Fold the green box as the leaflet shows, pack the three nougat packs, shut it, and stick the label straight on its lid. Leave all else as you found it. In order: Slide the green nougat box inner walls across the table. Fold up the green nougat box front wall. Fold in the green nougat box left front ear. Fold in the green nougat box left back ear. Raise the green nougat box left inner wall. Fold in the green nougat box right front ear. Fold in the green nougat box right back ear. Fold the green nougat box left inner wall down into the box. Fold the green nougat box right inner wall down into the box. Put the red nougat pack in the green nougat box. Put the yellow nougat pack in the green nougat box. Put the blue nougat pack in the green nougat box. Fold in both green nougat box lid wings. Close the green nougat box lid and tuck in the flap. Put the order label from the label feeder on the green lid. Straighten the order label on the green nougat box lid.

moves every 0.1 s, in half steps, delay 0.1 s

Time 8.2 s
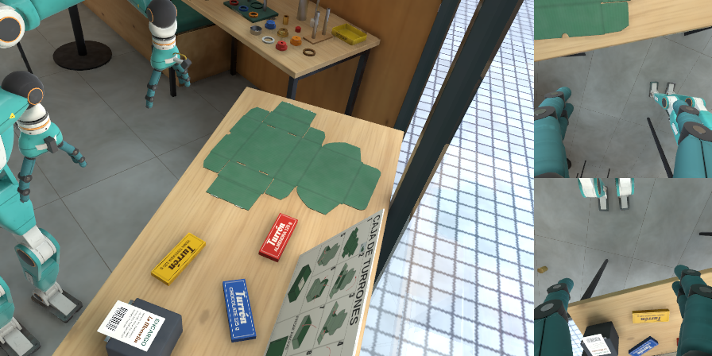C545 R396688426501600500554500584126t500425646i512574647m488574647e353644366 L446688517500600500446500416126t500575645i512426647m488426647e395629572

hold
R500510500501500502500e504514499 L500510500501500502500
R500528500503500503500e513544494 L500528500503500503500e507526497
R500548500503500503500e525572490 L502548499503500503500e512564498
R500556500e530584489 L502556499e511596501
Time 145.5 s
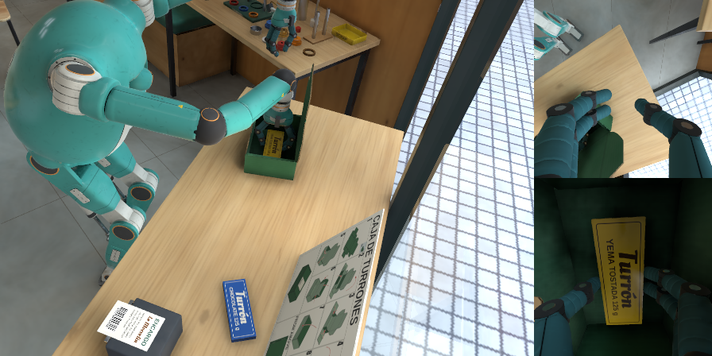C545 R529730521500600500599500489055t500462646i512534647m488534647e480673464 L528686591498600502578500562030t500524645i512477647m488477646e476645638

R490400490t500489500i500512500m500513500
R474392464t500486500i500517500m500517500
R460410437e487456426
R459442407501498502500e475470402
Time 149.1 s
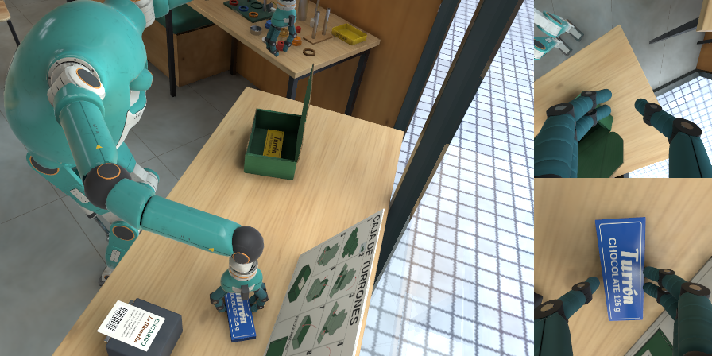C545 R507734377501600500598499521056t500461646i512534647m488534647e437667402 L528686591498600502578500562030t500524645i512477647m488477646e476645638

Rt500505499i500495499m500495499
Rt500516496i500487497m500487497
Rt500525493i500479495m500480495
Ri500481495
Rt500522494i500481496
Rt500520495i500483496m500484496
R500490500t500517496i500485497m500486497
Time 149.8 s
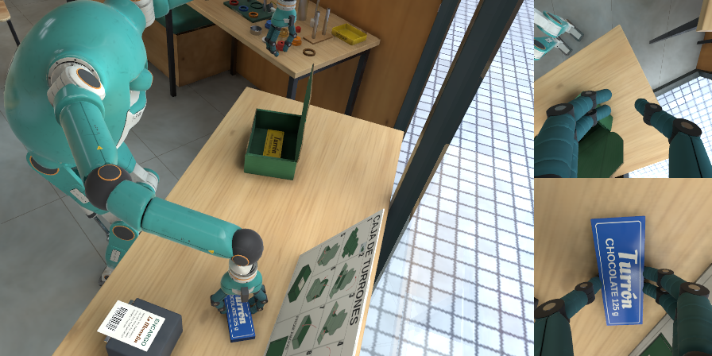C545 R507735377501600500598499521050t500465645i512532646m488532646e437668402 L528686591498600502578500562030t500524645i512477647m488477646e476645638

R500444500t500516496i500486497
R501396507t500515497i500487498m500487498
R503390542500504500500
R506416580500508500500m500488498
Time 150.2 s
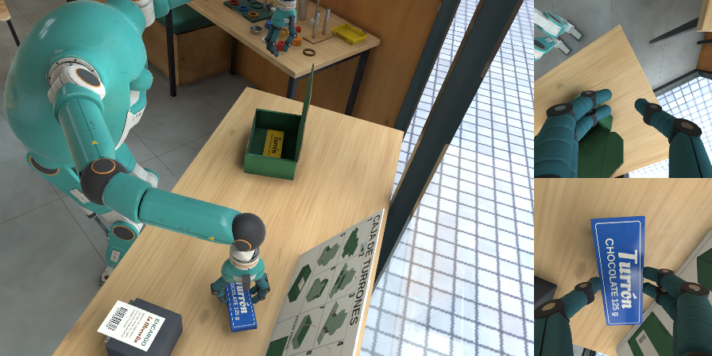C545 R507720379501600500598499520051t500464645i512532647m488532647e436663401 L528686591498600502578500562030t500524645i512477647m488477646e476645638

R507450610500512500500e489470496
R506474626500516500500t500514497i500488497
R507484633501516502500
R507488633501514502500
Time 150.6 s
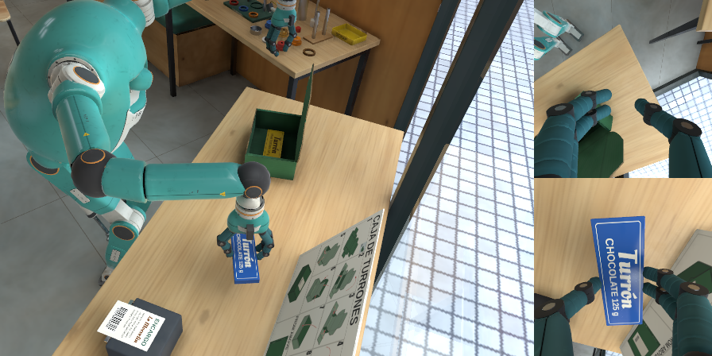C545 R509711403501600499599499511051t500464645i512532647m488532647e433656400 L528686591498600502578500562030t500524645i512477647m488477646e476645638

R508486635503514500500
R507486633503516500500e539504520
R507484633501516502500e547504526
R507486633500516500500e555510533
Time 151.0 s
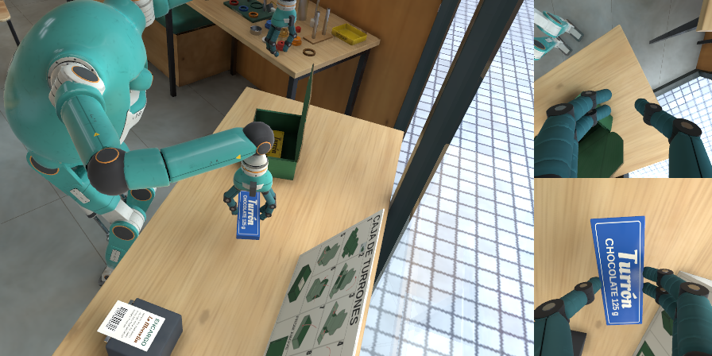C545 R510708432501600500600499500051t500464645i512532647m488532647e440658403 L528686591498600502578500562030t500524645i512477647m488477646e476645638

R510486633500514500500e562510542
R511488632501512502500
R515490634503508500500
R520496633502504499500
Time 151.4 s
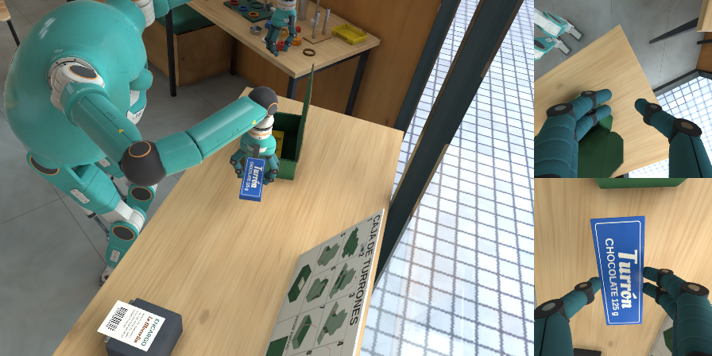C545 R512705460500600500600500490051t500464645i512532647m488532647e453659412 L528686591498600502578500562030t500524645i512477647m488477646e476645638

R523498631500502500500
R526500631e568502591
R526500631
R526498631
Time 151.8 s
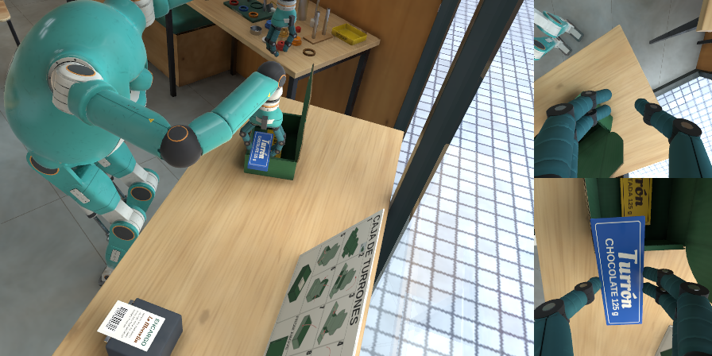C545 R517705489500600500599500489051t500464645i512532647m488532647e469662430 L528686591498600502578500562030t500524645i512477647m488477646e476645638

R527502630
R529512623
R536544592
R538576557
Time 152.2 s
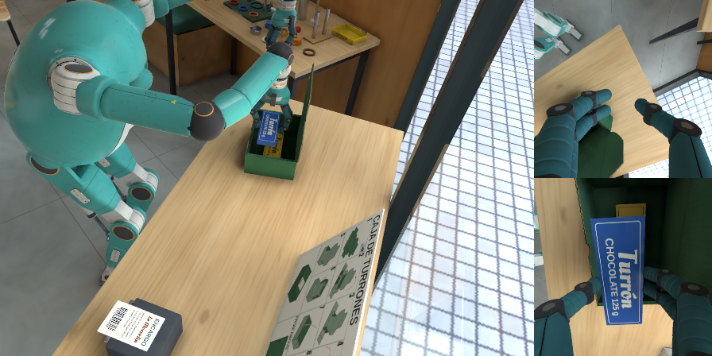C545 R524707516500600500599500489051t500464645i512532647m488532647e479662454 L528686591498600502578500562030t500524645i512477647m488477646e476645638

R529584523e502534532
R514572504
R503552497
R500536497
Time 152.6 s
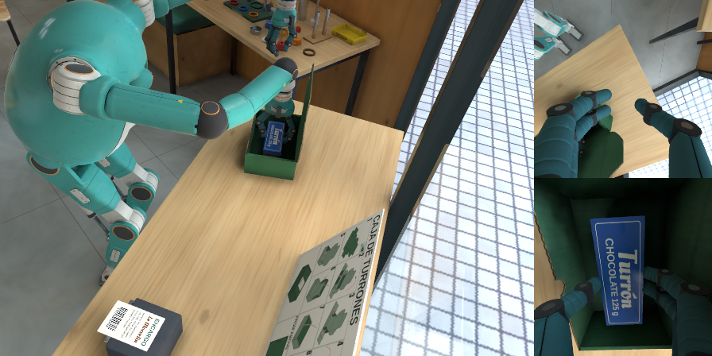C545 R529723521500600500599500489051t500464645i512532647m488532647e481669464 L528686591498600502578500562030t500524645i512477647m488477646e476645638

R500516500
hold
hold
hold
hold
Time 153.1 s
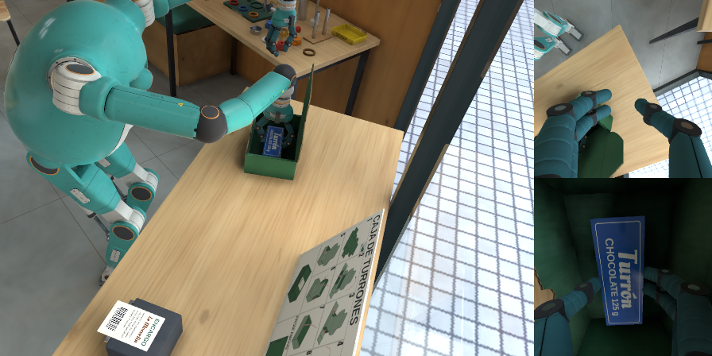C545 R529727521500600500599500489051t500464645i512532647m488532647e480671464 L528686591498600502578500562030t500524645i512477647m488477646e476645638

R502498499t500511498i500491498m500491498
Rt500504500i500497500m500497500
R500496500t500499500i500501500m500501500
R499486498t500498500i500502500m500502500
R493446495t500497500i500503500m500503500
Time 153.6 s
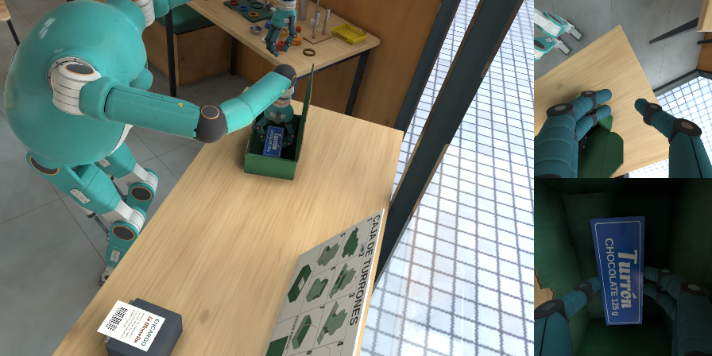C545 R529726521500600500599500489053t500463646i512533647m488533647e480671464 L528686591498600502578500562030t500524645i512477647m488477646e476645638

R483406485t500496500i500504500m500504500
R466402458t500496500i500507500m500508500
R455422428e482462417
R456444404m500504500
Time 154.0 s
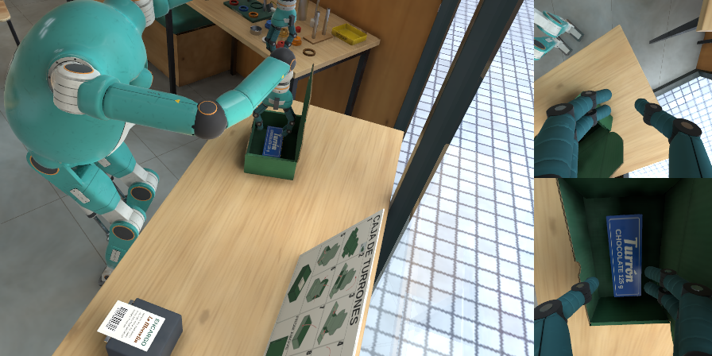C545 R525710517501600500599499489061t500459645i512537647m488537647e480664457 L528686591498600502578500562030t500524645i512477647m488477646e476645638

R462460389i500502500e461468398
R469470381e450464396
R473474380e445472403
R473478380e443484413
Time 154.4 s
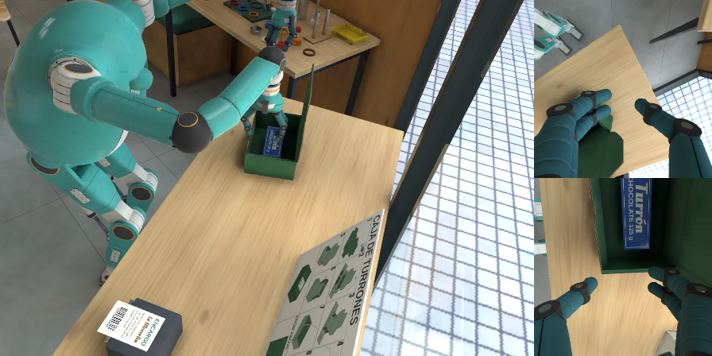C545 R517700494501600500599499489066t500458645i512541647m488541647e472657435 L528686591498600502578500562030t500524645i512477647m488477646e476645638

R477480388e441488424
R486484432
R495496478
hold
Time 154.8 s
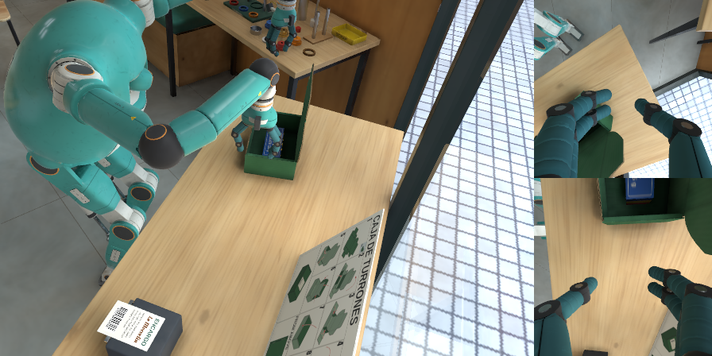C545 R512696472501600501599499489066t500458645i512541647m488541647e460654420 L528685591498600502578500562030t500524645i512477647m488477646e476645638

R501500502
R502500499500496500500t500504500i500496500m500496500 L502500499500502500500
R505496493500472500500t500512500i500488500m500488500 L506500495500508500500
R508490491500446500500t500512500 L511500491500516500500
